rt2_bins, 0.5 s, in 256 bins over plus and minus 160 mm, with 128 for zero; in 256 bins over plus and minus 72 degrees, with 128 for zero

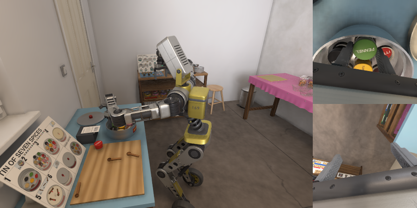R 330 -340 1077, 0 0 -100, 53 85 0, 110. L 511 190 851, 0 0 -100, -14 -99 0, 51. Base. Camera -204 1027 1508, 36 -83 -43, -92 -38 -4

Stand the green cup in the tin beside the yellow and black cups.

0 128 128 128 128 128 128 0 128 128 125 128 128 128 114 128 128 128
